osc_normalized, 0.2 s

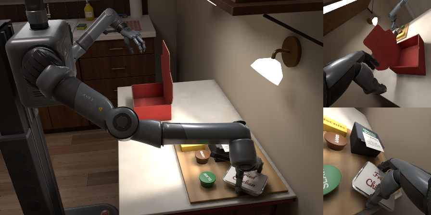R 695 -368 37, 4 3 -100, 66 75 5, 96, tips 16 -11 122, 29 106 124, 6 100 125, -18 102 121. L 411 492 235, 31 -14 -94, -62 72 -31, 62, tips 17 -8 124, 27 -86 125, 6 -86 125, -13 -40 67. Base. Camera 311 -1103 770, 12 86 -49, 99 -16 -3

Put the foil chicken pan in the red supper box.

[-0.005, 0.001, 0.045, 0.000, 0.000, 0.000, -0.71, 0.004, 0.008, 0.000, 0.000, 0.000, 0.000, 0.000, 0.000, 0.000, 0.000, 0.000, 0.000, 0.000, 0.000, 0.000, 0.000, 0.000, 0.000, -0.29, 0.000, 0.000, 0.000, 0.000, 0.000, 0.000, 0.000, 0.000, 0.000, 0.000, 0.000, 0.000, 0.000, 0.000, 0.000]
